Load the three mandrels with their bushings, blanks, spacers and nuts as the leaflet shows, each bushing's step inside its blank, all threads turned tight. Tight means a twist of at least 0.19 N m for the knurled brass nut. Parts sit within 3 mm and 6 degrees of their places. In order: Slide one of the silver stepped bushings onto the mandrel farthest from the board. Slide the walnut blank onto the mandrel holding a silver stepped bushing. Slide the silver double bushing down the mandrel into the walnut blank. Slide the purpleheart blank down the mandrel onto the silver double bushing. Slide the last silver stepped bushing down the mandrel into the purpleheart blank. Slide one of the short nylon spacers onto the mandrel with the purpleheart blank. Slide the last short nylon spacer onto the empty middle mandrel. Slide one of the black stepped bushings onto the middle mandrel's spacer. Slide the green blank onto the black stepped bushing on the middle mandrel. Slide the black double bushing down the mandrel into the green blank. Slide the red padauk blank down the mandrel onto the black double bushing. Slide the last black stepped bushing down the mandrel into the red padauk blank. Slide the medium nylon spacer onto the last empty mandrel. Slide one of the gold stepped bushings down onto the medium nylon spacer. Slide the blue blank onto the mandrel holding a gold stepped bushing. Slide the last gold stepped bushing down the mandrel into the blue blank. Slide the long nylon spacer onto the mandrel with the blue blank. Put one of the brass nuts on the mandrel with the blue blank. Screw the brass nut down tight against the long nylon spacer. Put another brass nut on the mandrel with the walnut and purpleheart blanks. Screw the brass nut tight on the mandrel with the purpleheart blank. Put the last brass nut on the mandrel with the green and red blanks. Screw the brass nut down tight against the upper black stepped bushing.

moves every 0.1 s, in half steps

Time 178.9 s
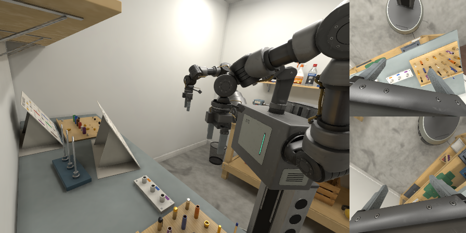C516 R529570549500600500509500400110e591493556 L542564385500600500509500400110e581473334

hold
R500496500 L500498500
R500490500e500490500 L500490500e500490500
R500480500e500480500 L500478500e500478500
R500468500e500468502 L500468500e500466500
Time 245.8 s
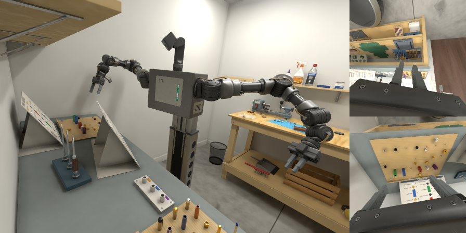C516 R340559572479591464579494439110e404500633 L637595404439574472535493407022e647507474

R497562479488488506500e493578513
R496558470488488506500e490580508
R496554464490488506500e487574503
R497550458490486506500e484570498
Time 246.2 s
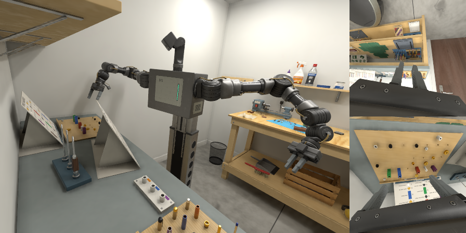C516 R339571567479587455584492447110e402516635 L637595404439574472535493407022e647507474

R498546454492486506500e481564492
R497538452492486508500e484556490
R497532452492486508500e484554488
R498528452494486507500e483546486
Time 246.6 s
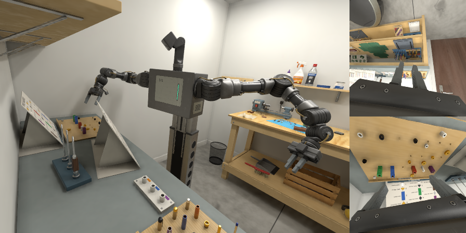C516 R339580557480583447590494457110e399527633 L637595404439574472535493407022e647507474

R498524454494488507500e477544483
R498520456496488507500e481536483
R497516460496490507500e487530487
R498512465497490505500e487524487
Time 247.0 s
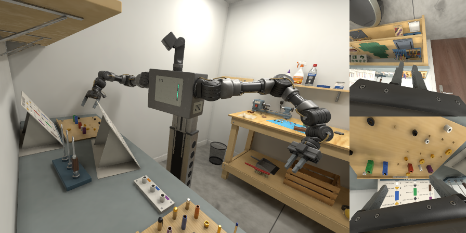C516 R338584549480580444593498464110e395535630 L637595404439574472536493407022e647507474

R498508471497492505500e490520490
R499506475497494505500e488514489
R500504482499496504500e492512492
R499504487500496502500e492510492
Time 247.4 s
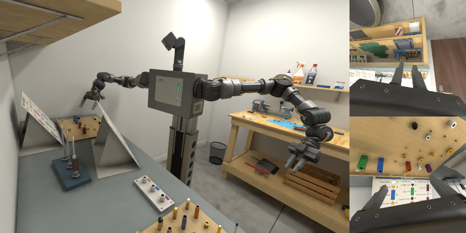C516 R338585544480579442595500468110e393538628 L637595404439574472535493407022e647507474

hold
hold
hold
R509510479500506500460
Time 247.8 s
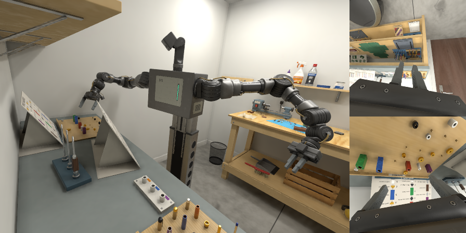C516 R338585544481579442595500469110e393538628 L637595404439574472536493407022e647507474

R518520457502514498460
R528534430503524495460
R534540415504534493460
R535544409506538493460
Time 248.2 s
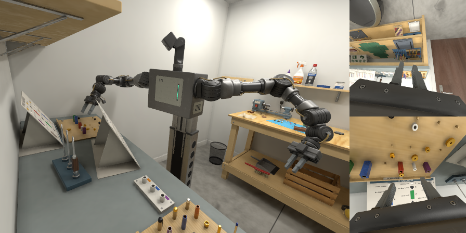C516 R343592530473581448588498452058e387536623 L637595404439574472536493407022e647507474

R535544409507542495466
R533544411509540498500
R533544411509538498500
R528540420506528499500e410454354
